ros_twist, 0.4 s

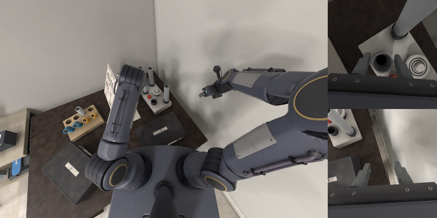R 451 -247 337, 40 13 -91, 30 -95 0, 53. L 697 167 148, 46 -2 -89, -5 -100 0, 53. Base. Head 0 59. Camera 41 -1 847, 52 0 -86, 0 -100 0

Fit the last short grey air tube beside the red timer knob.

right_twist: {linear: {x: 0.000, y: 0.000, z: 0.000}, angular: {x: 0.00, y: 0.00, z: 0.00}}
right_gripper: {position: 0.053}
left_twist: {linear: {x: -0.027, y: 0.005, z: 0.147}, angular: {x: 0.00, y: 0.00, z: 0.00}}
left_gripper: {position: 0.053}
cmd_vel: {linear: {x: 0.000, y: 0.000}, angular: {z: 0.000}}
head: {pan: 0.00, tilt: 0.00}
